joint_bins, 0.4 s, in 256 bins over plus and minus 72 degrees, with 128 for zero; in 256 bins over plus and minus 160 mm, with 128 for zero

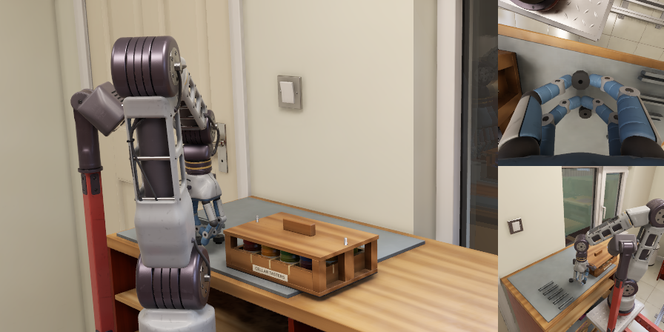R joints -45 -16 139 0 57 -64, 504 183 47, 0 0 -100, -33 95 0, 21, tips 18 -18 146, 18 18 146, -18 6 142, -18 -6 142. Torso joints 246. Base. Camera -418 -1314 601, 56 80 -22, 81 -58 -5

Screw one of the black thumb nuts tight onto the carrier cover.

141 122 114 128 148 73 12 128 128 128 128 128 128 128 128 128 128 128 128 128 128 128 128
